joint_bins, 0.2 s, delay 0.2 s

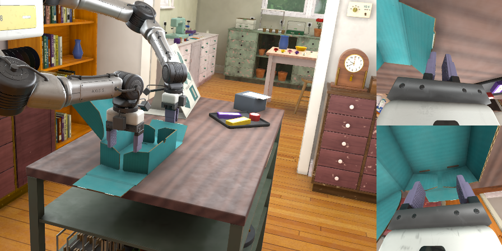R joints 55 20 -80 91 57 -87 -22, 489 -42 942, 1 0 -100, 100 0 1, 69. L joints 72 53 -106 92 76 -60 -136, 494 345 918, 0 1 -100, 1 100 1, 17. Torso joints 488. Base. Camera 966 -1057 1371, -26 91 -31, 95 30 8

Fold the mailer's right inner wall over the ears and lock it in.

128 128 128 128 128 128 128 191 119 126 128 113 129 138 117 49 128 128 128 128
